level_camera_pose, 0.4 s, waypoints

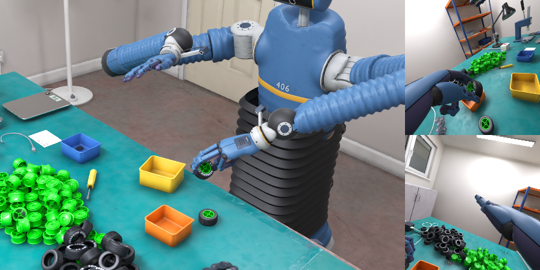R -67 636 1346, 7 71 -70, -60 -53 -60, 32, tips 62 120 84, 27 161 111, 4 172 117, -18 162 112. L 100 798 1255, -31 89 32, 89 16 44, 49, tips 15 -51 143, 26 -115 141, 6 -115 142, -9 -28 62. Camera 979, 3 49 87, 100 -7 0
R483659587507571430440447440032t500500500i500500500m500500500r500500500 L525699564469589532589516544049t500500500i500500500m500500500r500500500

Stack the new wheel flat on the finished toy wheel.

Rt501500500 L529711561486599503598513517034t507461485i498522504m500523501r500501500
